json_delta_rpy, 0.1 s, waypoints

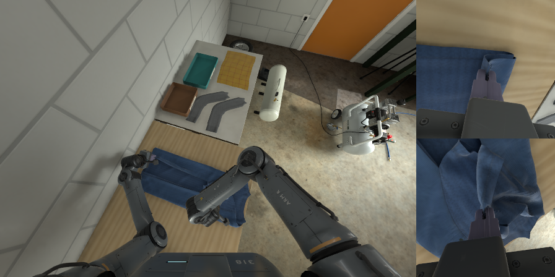R 202 -53 72, 31 -24 -92, 74 -55 39, 3. L 437 350 39, 37 -12 -92, 87 -29 39, 3. Base. Head 0 69. Camera 216 0 925, 36 0 -93, 0 -100 0

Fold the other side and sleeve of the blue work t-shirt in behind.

{"right": {"position": {"x": -8.7, "y": 3.7, "z": -28.4}, "rotation": {"roll": -0.1, "pitch": -0.9, "yaw": -2.7}, "grip": 0.00}, "left": {"position": {"x": -3.1, "y": 1.4, "z": -10.3}, "rotation": {"roll": 0.5, "pitch": 0.0, "yaw": 0.0}, "grip": 0.00}, "base": {"forward": 0.0, "left": 0.2, "turn_left": -0.1}, "head": {"pan": -0.2, "tilt": -0.4}}
